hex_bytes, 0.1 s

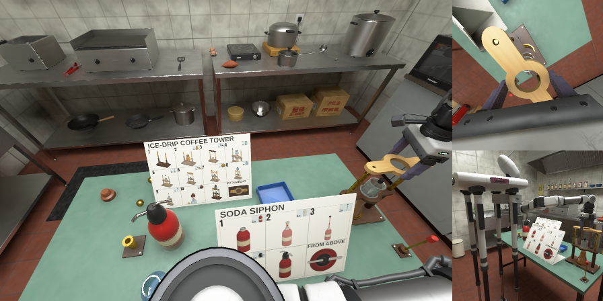R 525 397 330, 2 100 2, 25 -2 97, 82. Base. Head -7 46. Camera 1476, 0 72 70, 100 0 0

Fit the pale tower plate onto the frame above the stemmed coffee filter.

8017FF84880080080057A800800800800800
